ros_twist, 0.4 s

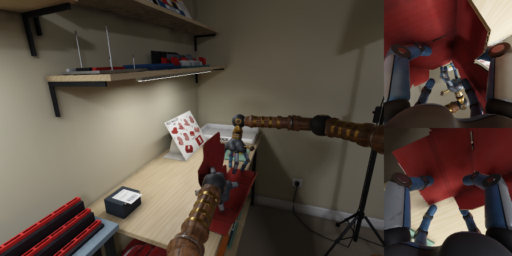R 803 -415 837, 2 22 -97, 79 59 15, 95, tips 0 -57 179, 58 1 180, 0 57 179, -58 0 179. L 732 -130 867, 38 -72 -58, 78 59 -21, 115, tips 0 68 179, 63 0 179, 0 -67 179, -68 0 179. Base. Camera 271 629 1439, 60 -75 -29, -79 -61 -4

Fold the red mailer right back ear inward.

right_twist: {linear: {x: -0.132, y: 0.003, z: 0.003}, angular: {x: -0.09, y: -0.10, z: 0.21}}
right_gripper: {position: 0.095}
right_thumb: {thumb_x: 0.000, thumb_y: 0.000, thumb_z: 0.000}
right_index: {index_x: 0.000, index_y: 0.000, index_z: 0.000}
right_middle: {middle_x: 0.000, middle_y: 0.000, middle_z: 0.000}
right_ring: {ring_x: 0.000, ring_y: 0.000, ring_z: 0.000}
left_twist: {linear: {x: -0.002, y: -0.001, z: 0.001}, angular: {x: 0.00, y: 0.00, z: 0.00}}
left_gripper: {position: 0.112}
left_thumb: {thumb_x: 0.000, thumb_y: 0.000, thumb_z: 0.000}
left_index: {index_x: 0.009, index_y: 0.001, index_z: -0.003}
left_middle: {middle_x: 0.000, middle_y: 0.000, middle_z: 0.000}
left_ring: {ring_x: 0.000, ring_y: 0.000, ring_z: 0.000}
cmd_vel: {linear: {x: 0.000, y: 0.000}, angular: {z: 0.000}}
